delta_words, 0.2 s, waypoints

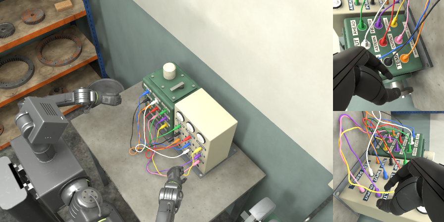R 54 1257 571, 63 69 36, -49 -1 87, 9, tips 13 24 105, 12 55 106, 5 36 62, -8 34 55, -18 33 50. L -264 1280 999, 26 67 70, -94 0 35, 9, tips 13 -24 104, 13 -54 105, 6 -36 62, -8 -34 55, -18 -33 50. Base. Camera 1464, -1 81 59, 100 1 0

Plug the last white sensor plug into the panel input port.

R right 0 tipaway 0 close 1t500500500i500500500m500500500r500500500l500500500 L left 16 up 2 away 13 ccw 2 tipleft 1 open 1t500499500i500500500m500500500r500500500l501500499 B500500500
